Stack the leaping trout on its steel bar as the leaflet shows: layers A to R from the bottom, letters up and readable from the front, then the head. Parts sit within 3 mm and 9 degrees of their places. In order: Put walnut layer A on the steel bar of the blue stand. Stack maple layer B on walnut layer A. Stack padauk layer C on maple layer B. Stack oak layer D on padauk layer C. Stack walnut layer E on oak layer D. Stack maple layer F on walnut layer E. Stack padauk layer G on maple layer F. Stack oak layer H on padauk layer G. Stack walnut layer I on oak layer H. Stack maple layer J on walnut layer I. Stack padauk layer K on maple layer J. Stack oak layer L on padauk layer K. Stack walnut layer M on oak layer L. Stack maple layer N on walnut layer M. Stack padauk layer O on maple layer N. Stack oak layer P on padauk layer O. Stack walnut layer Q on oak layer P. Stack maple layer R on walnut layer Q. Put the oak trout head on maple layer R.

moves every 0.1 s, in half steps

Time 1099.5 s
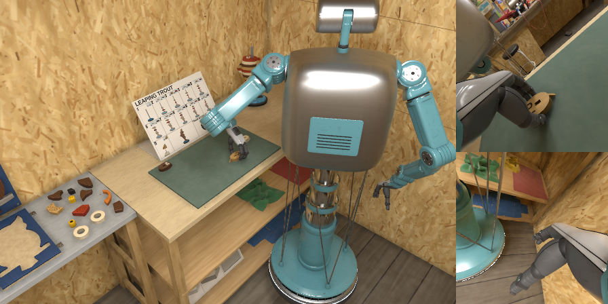C537 R666829575491596474486525596096t515488623i521606624m504606625e678719524 L496770599495600495429500571041t515484624i522427626m504429625e477697558

Lt500491499i499506499m500499500e551552482
Le546546488
Lm500502499
Li500506499
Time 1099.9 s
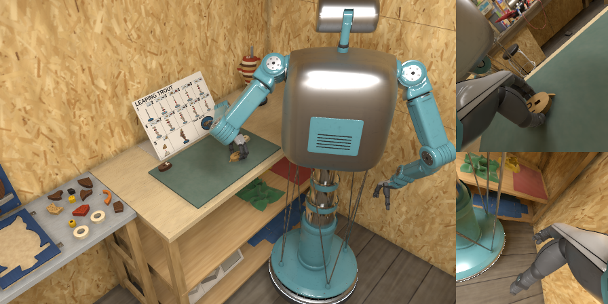C537 R666830575491596474486525596096t515488623i521606624m504606625e678719524 L496770599495600495429500571039t515482624i521428625m504427625e485705555

hold
Lm500502500
hold
L500498500
L500486500
L500470500e482478497
L500450500e464456499
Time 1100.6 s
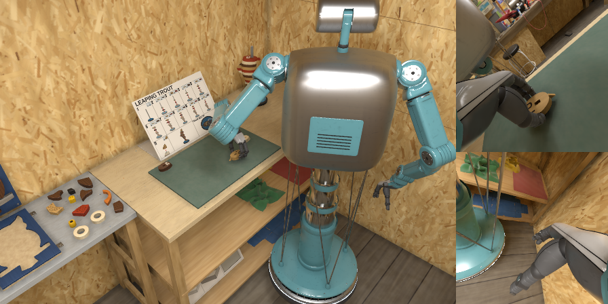C537 R666830575491596474486525596096t515488623i521606624m504606625e678719524 L496768599495600495429500571039t515482624i521428625m504427625e484703554

L500442500e460448500
L500452500e475464499
L500468500
L500484500
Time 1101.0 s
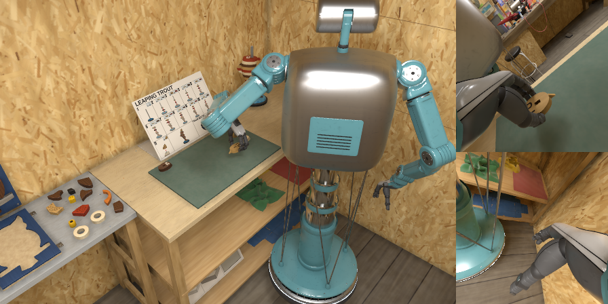C537 R666830575491596474486525596096t515488623i521606624m504606625e678719524 L496757599495600495429500571039t515482624i521428625m504427625e478695554

hold
hold
L499494517500490500500e490494514
L500486540500478500500e479490527
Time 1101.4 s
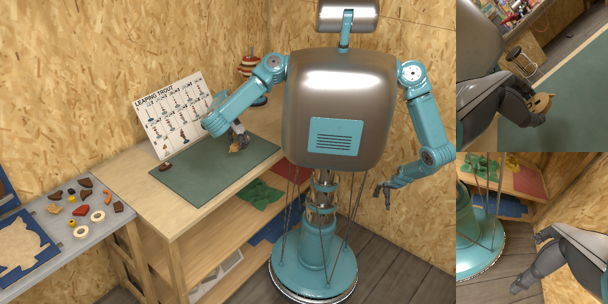C537 R666830575491596474486525596096t515488623i521606624m504606625e678719524 L496757599495600495429500570039t515482624i521428625m504427625e477695555

L497476572500458500500e482506543
L497466599500442500500e495532552
L498460616500432500500e500540561
L498458622500428500500
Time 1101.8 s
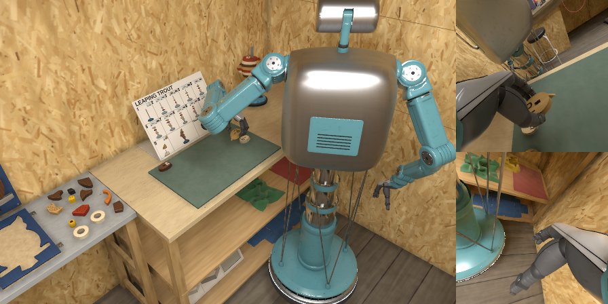C537 R666830575491596474486525596096t515488623i521606624m504606625e678719524 L496749619497600493407500536039t515482624i521428625m504427625e475699566

L498456622500426500500
L498456622502426499500
L499456624503428501500
L499456624501428502500
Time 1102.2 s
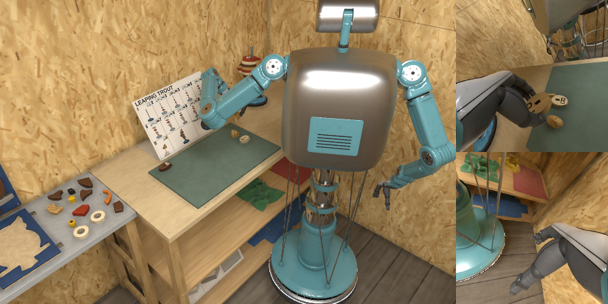C537 R666830575491596474486525596096t515488623i521606624m504606625e678719524 L496740646501600492401500483039t515482624i521428625m504427625e474702580

L498456622503426501500
L497456620503428501500
L504446614503438501500
L510434608503450501500
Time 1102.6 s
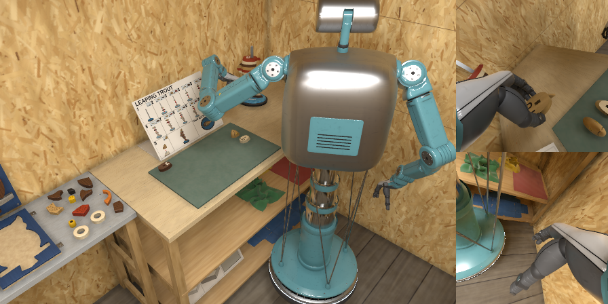C537 R666830575491596474486525596096t515488623i521606624m504606625e678719524 L496729671505600494422500437039t515482624i521428625m504427625e472700593

L519422601503462501500
L525416593503472501500
L525418582502478499500
L523424575502482499500
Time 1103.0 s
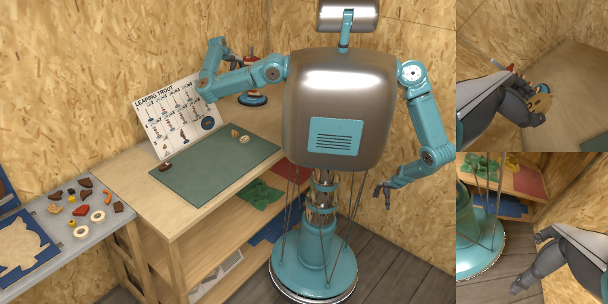C537 R666830575491596474486525596096t515488623i521606624m504606625e678719524 L500714689506600495437500422039t515482624i521428625m504427625e468687610

L520428571503482501500
L519430569503482501500e525476574
L519430569503482501500e547502586
L524430576500482500500e561500596
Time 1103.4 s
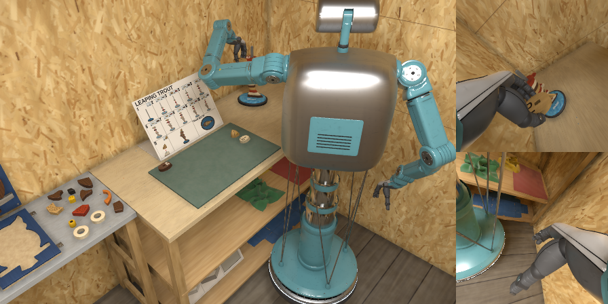C537 R666830575491596474486525596096t515488623i521606624m504606625e678719524 L505697706507600496449500414039t515482624i521428625m504427625e474681626

L524430585500480500500
L521448590503478501500
L518472591503476503500
L513492588503476501500
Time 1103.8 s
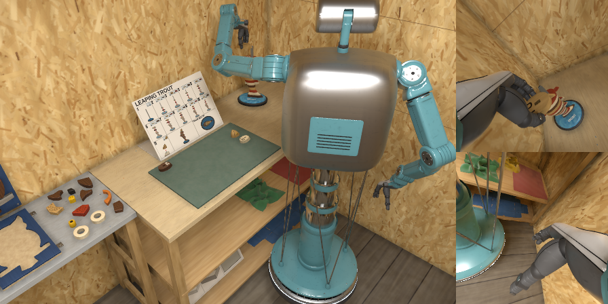C537 R666830575491596474486525596096t515488623i521606624m504606625e678719524 L509686722507600497462500408039t515482624i521428625m504427625e488676645

L509500585503476501500
L506504567501482502500
L503504543501488502500
L500504521
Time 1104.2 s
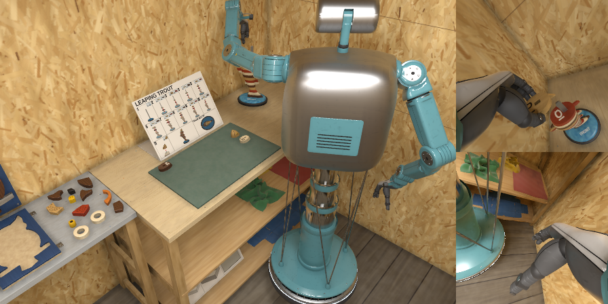C537 R666830575491596474486525596096t515488623i521606624m504606625e678719524 L512685738508600497477499403039t515482624i521428625m504427625e498670653

hold
hold
L500502500503500501500
hold
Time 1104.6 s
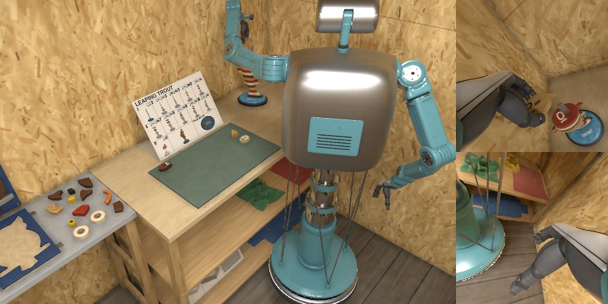C537 R666830575491596474486525596096t515488623i521606624m504606625e678719524 L511686739507600499478500403039t515482624i521428625m504427625e498670653

hold
hold
L505500496
L512502490
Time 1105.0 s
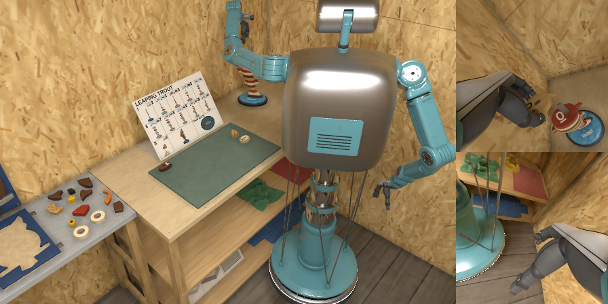C537 R666830575491596474486525596096t515488623i521606624m504606625e678719524 L512686739507600499477501403039t515482624i521428625m504427625e498671653

L520504483500498500500
L523506480
L524504482500498500500
L521506485
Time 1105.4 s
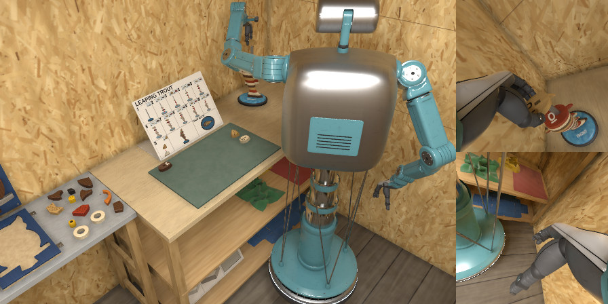C537 R666830575491596474486525596096t515488623i521606624m504606625e678719524 L517687735507600499479501402039t515482624i521428625m504427625e496674651

L514508490
L508508493497498499500
L503512497
L502514499500500500500
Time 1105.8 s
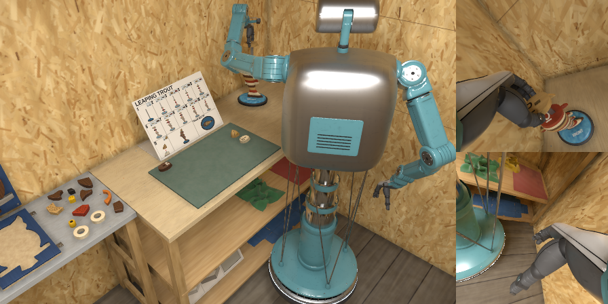C537 R666830575491596474486525596096t515488623i521606624m504606625e678719524 L518689734507600498480500402039t515482624i521428625m504427625e496676650

L500512500
L500510500
L500508500
hold
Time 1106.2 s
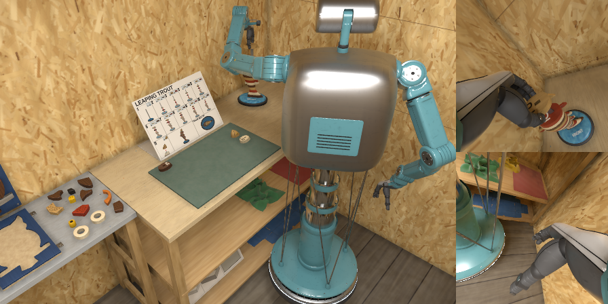C537 R666830575491596474486525596096t515488623i521606624m504606625e678719524 L518691734507600499480500402039t515482624i521428625m504428625e495678650

hold
hold
hold
L500506500t502493499i500505499
L500514500
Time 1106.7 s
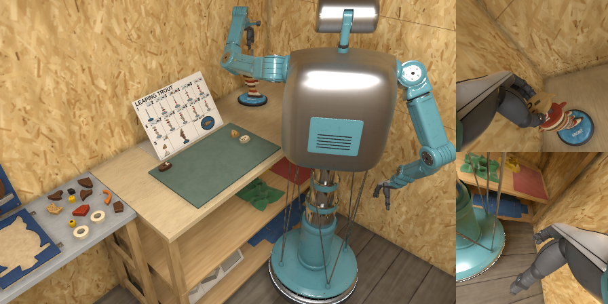C537 R666830575491596474486525596096t515488623i521606624m504606625e678719524 L518692734507600499480500402039t515482624i521429625m504428625e495678650

L500530500
L500544500
L500554500
L498554501
